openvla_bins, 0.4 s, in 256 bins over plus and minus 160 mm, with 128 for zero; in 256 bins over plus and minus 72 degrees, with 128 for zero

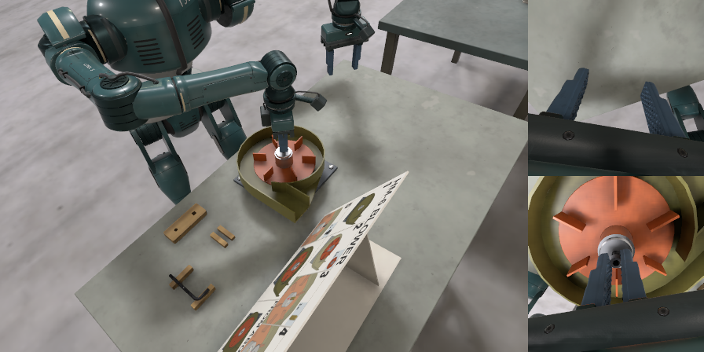R 47 -77 859, 9 63 77, 6 77 -64, 12. L 213 -296 956, 11 64 76, -97 24 -6, 60. Base. Camera 728, -10 -64 -76

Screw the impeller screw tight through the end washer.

129 132 132 128 128 128 0 128 128 128 128 128 128 138 128 128 128
